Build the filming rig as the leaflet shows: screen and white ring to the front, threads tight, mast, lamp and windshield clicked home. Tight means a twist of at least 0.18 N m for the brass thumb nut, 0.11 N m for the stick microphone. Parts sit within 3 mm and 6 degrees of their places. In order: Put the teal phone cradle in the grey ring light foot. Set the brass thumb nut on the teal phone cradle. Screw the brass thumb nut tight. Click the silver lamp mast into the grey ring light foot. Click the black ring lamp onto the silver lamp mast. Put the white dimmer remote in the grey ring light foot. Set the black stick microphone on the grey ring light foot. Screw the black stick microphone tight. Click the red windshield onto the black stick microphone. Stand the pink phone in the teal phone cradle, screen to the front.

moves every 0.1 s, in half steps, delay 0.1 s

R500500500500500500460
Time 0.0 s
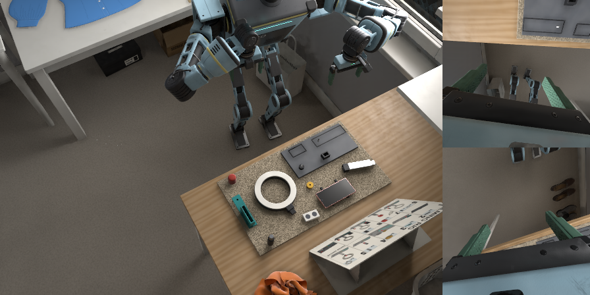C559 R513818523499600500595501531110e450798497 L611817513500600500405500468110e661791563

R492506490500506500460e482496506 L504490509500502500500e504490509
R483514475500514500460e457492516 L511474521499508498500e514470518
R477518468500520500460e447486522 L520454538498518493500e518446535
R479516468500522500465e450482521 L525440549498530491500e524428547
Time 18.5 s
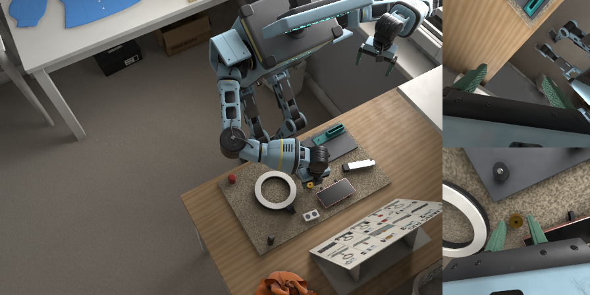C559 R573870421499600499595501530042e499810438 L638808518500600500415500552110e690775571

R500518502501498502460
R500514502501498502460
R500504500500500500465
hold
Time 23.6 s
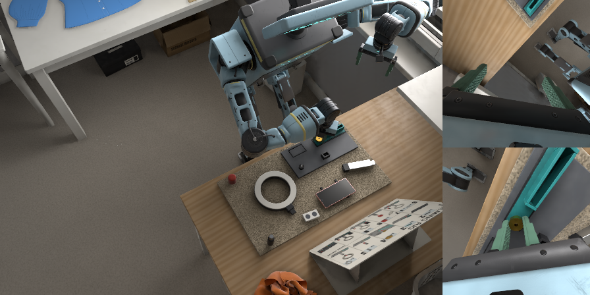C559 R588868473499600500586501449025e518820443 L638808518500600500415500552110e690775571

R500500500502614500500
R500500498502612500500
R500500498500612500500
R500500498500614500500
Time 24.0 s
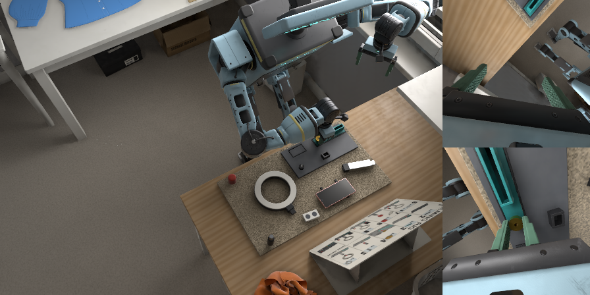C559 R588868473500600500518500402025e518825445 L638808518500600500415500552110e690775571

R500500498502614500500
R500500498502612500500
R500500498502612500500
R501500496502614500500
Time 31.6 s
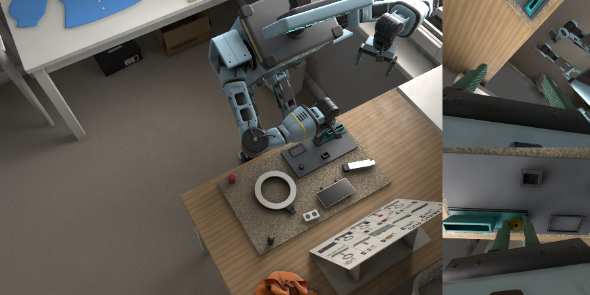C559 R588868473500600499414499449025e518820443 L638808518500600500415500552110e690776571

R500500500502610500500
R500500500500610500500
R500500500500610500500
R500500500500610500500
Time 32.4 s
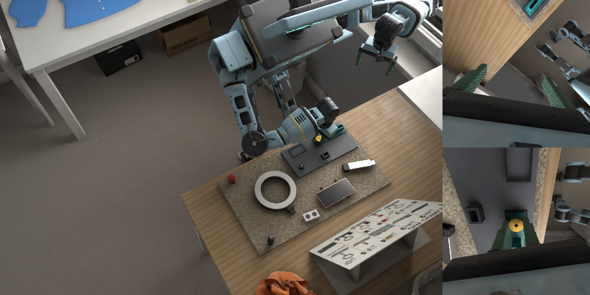C559 R588868473498600499438500578025e519829446 L638808518500600500415500552110e690776571

hold
R500500500500500500515
R500500498500500500514
hold
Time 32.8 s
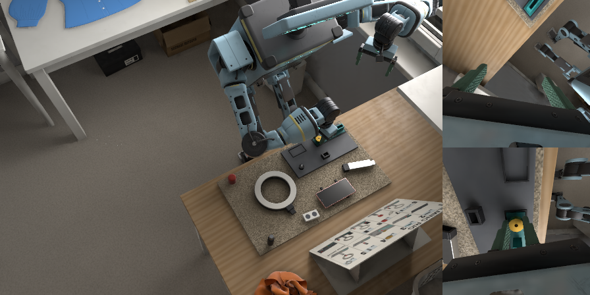C559 R588868473498600499439500579034e519829446 L638808518500600500415500552110e690776570

hold
R500500502500490500500e499490496
R500500502500452500500
R500500500500412500500
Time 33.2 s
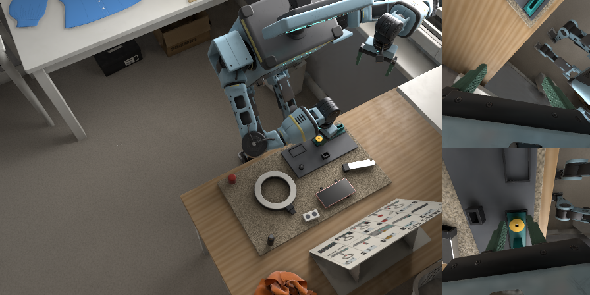C559 R588868473498600499433500574039e519827446 L638808518500600500415500552110e690776571

R500500500500392500500
R500500502500388500500
R500500500500390500500
R500500500500390500500
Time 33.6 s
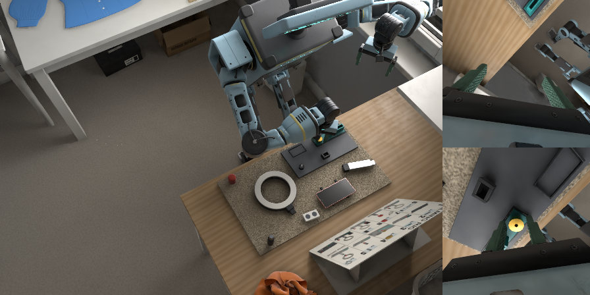C559 R588868473499600499400499503039e519822444 L638808518500600500415500552110e690776571

R500500500500390500500
R500500500500390500500
R498500500500390500500
R500500500502388500500
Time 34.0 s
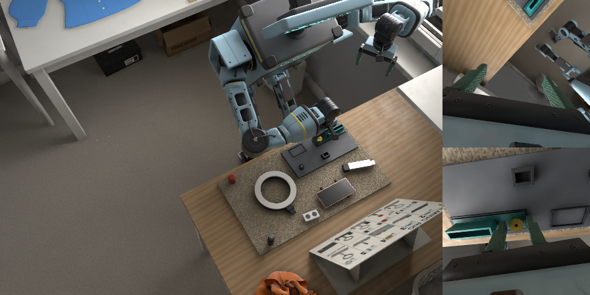C559 R588868473499600499431499427039e518817442 L638808518500600500415500552110e690776571

R500500500500388500500e499474494
R500500500500390498500
R500498500500390498500
R500500500500390500500
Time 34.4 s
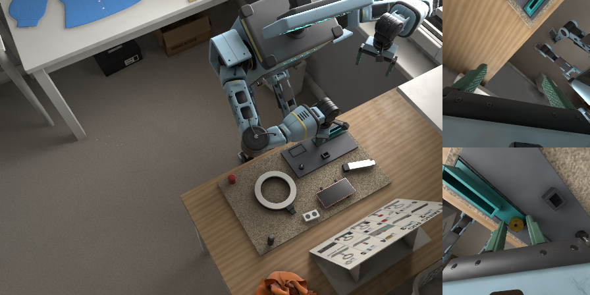C559 R588868473500600500509500400039e518813441 L638808518500600500415500552110e690775571

R502500500500390500500
R500500500500390500500
R500500500500390500500
R500500500500388500500
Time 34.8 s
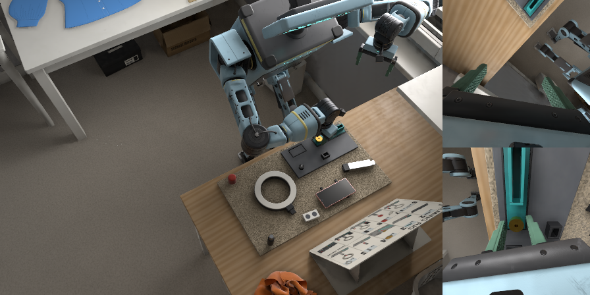C559 R588868473499600500580501441039e519809440 L638808518500600500415500552110e690775571

R500500500500388500500
R500500500500390500500
R502500500500390500500
R502500500500390500500e503480497
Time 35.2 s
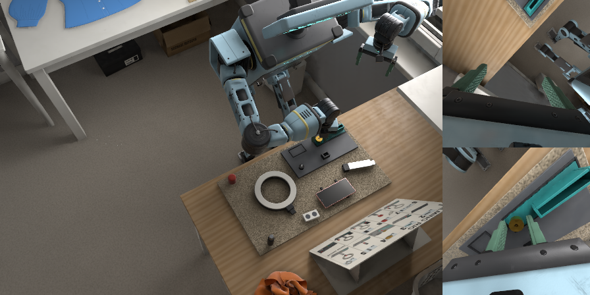C559 R588868473499600500598501521039e520807440 L638808518500600500415500552110e690775571

R500500500500390500500
R500498500500388500500
R500500500500388500500
R500500500500398500461
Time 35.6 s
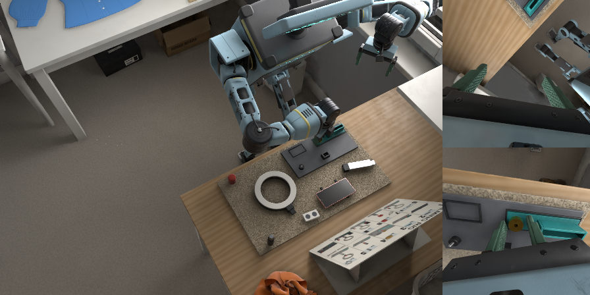C559 R588868473499600500549501587039e521804440 L638808518500600500415500552110e690776571

R500500500500436500500
hold
hold
hold
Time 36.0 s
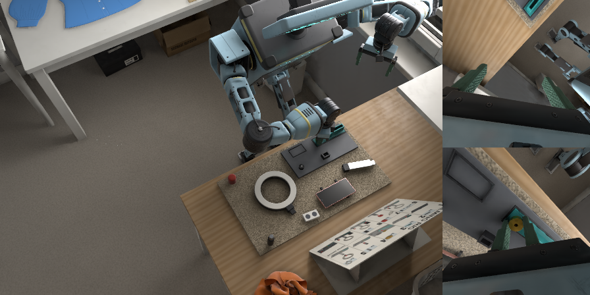C559 R588868472499600499512501599025e521803440 L638808518500600500415500552110e690776571

hold
R500500502500546500500
R500500502500594500500
R500500502500610500500e496506499
R500500502500612500500
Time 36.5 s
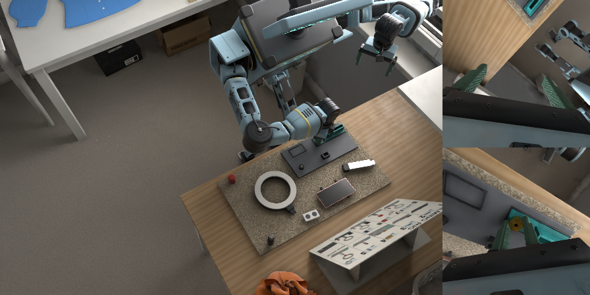C559 R588868472499600500554501584025e520804440 L638809518500600500415500552110e690776571

R500500502500612500500
R500500502500612500500
R500500502502612500500
R500500502502612500500
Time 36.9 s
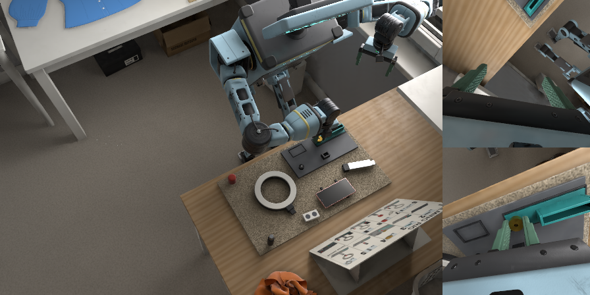C559 R588868472499600500599501515025e519807440 L638808518500600500415500552110e690776571

R500500502500610500500
R500500502500610500500
R500500502502610500500e498510501
R502500500502612500500
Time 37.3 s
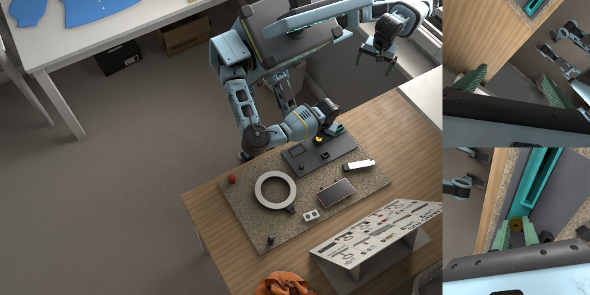C559 R588868472499600500577500436025e519810440 L638808518500600500415500552110e690776571

R502500500500612500500
R502500500500610500500
R502500500500610500500
R502500500500612500500
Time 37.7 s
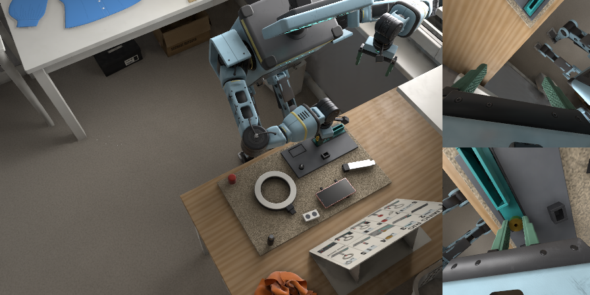C559 R588868473500600500503500400025e518814441 L638808518500600500415500552110e690776571

R502500500500612500500
R502500500500610500500
R502500499500610500500e499514504
R500500498500612500500
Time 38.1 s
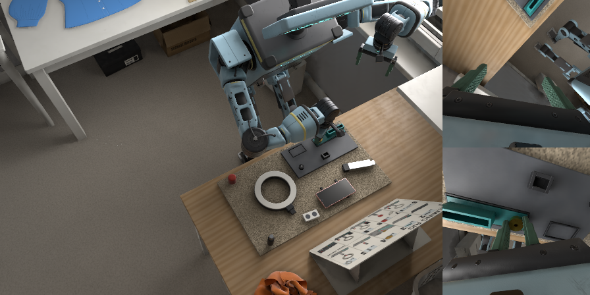C559 R588868473499600499427499431025e518818442 L638808518500600500415500552110e690776571

R500500498500612500500
R500500498500612500500
R500500498500612500500
R500500498500610500500
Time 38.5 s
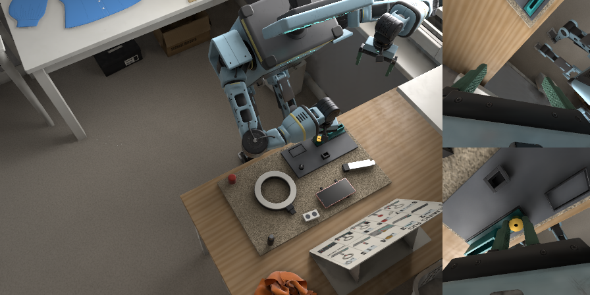C559 R588868473499600499400499509025e519823444 L638808518500600500415500552110e690776571

R500500498500610500500
R500500498500604500500e500518508
R500500498500564500500
R500500498500522500500
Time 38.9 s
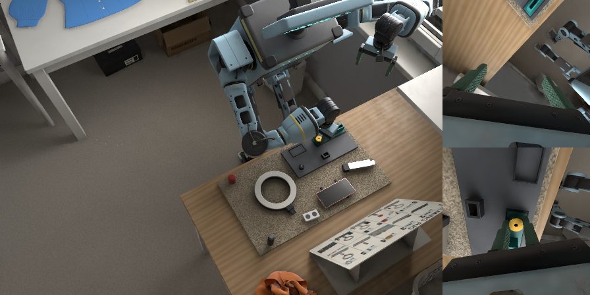C559 R588868473498600499435500576025e519827446 L638808518500600500415500552110e690775571

hold
hold
R500500500500500500500
hold
hold
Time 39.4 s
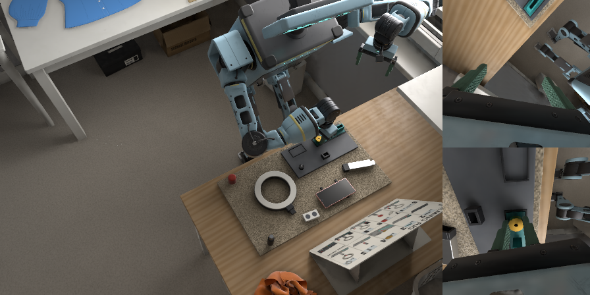C559 R588868473498600499439500579025e519828446 L638808518500600500415500552110e690775571

hold
R500500500500498500515
R500500500500500500514
R500500500500500500500
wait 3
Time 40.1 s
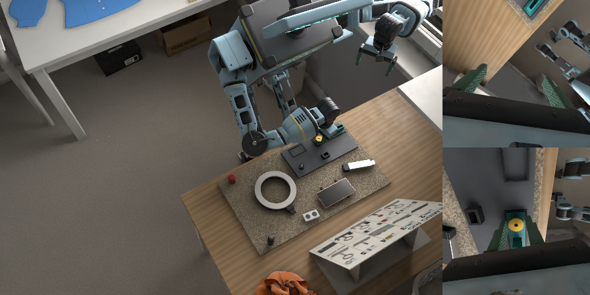C559 R588868473498600499439500579039e519828446 L638808518500600500415500552110e690775571

R500500500500496500500
R500500500500462500500
R500500500500418500500
R500500498500394500500
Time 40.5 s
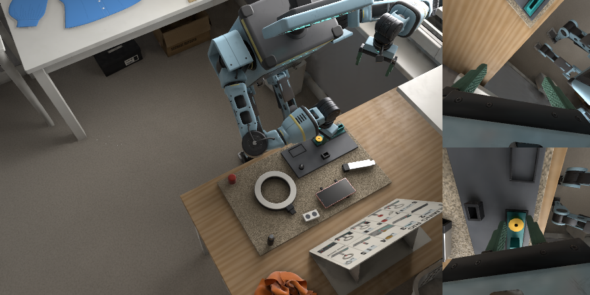C559 R588869473499600499418499557039e519826445 L638808518500600500415500552110e690775571

R498500500500390500500
R498500500500390500500
R500500500500388498500
R500500500500388500500
